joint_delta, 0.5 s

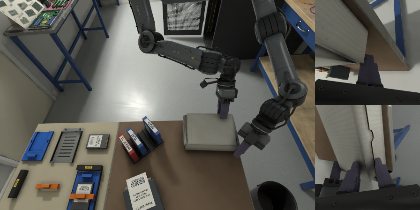R joints 47 -6 -59 67 -44 -77 14, 576 114 88, 54 -2 -84, -84 4 -54, 34. L joints 54 12 -27 31 -50 -22 17, 742 145 56, 46 -47 -75, 71 70 0, 0. Torso joints 509. Base. Camera 940 -117 710, -56 -7 -82, 0 100 -9

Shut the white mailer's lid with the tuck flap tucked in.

R486431645382425487444499 L497501500506500499502501 B500500500
